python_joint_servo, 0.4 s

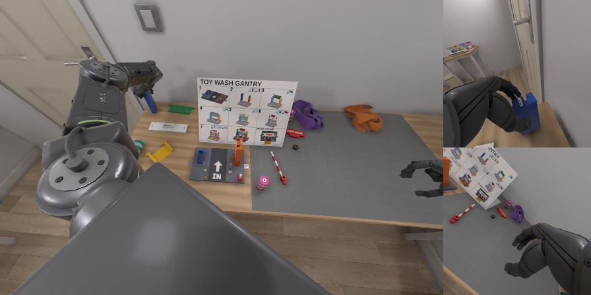R joints 86 74 -84 112 88 -56 3, 504 -280 258, 0 0 -100, 82 57 0, 34, tips 13 16 104, 20 62 105, 5 62 105, -8 34 55, -18 33 50. L joints 84 68 -121 44 67 -62 138, 425 767 125, 30 30 -90, 70 -71 0, 44, tips 13 -11 104, 20 -67 105, 5 -67 105, -8 -34 56, -17 -33 50. Torso joints 746. Base. Head 36 56. Camera 110 42 624, 45 32 -83, 58 -81 0
right.servo_j([1.503, 1.300, -1.461, 1.949, 1.538, -0.976, 0.048])
right.gripper.move(0.034)
right.move_thumb(0.013, 0.016, 0.104)
right.move_index(0.020, 0.062, 0.105)
right.move_middle(0.005, 0.062, 0.105)
right.move_ring(-0.008, 0.034, 0.055)
right.move_little(-0.018, 0.033, 0.050)
left.servo_j([1.469, 1.180, -2.111, 0.771, 1.169, -1.083, 2.407])
left.gripper.move(0.044)
left.move_thumb(0.013, -0.011, 0.104)
left.move_index(0.020, -0.067, 0.105)
left.move_middle(0.005, -0.067, 0.105)
left.move_ring(-0.008, -0.034, 0.056)
left.move_little(-0.017, -0.033, 0.050)
torso.move(0.746)
base.move(0.000, 0.000, 0.000)
head.move(0.624, 0.985)

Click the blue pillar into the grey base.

right.move_thumb(0.012, 0.016, 0.104)
right.move_index(0.020, 0.063, 0.105)
right.move_middle(0.005, 0.063, 0.105)
right.move_ring(-0.009, 0.034, 0.055)
right.move_little(-0.018, 0.033, 0.049)
left.servo_j([1.469, 1.179, -2.111, 0.768, 1.170, -1.083, 2.406])
left.gripper.move(0.030)
left.move_thumb(0.013, -0.018, 0.104)
left.move_index(0.020, -0.059, 0.105)
left.move_middle(0.005, -0.059, 0.105)
left.move_ring(-0.008, -0.034, 0.055)
left.move_little(-0.018, -0.033, 0.050)
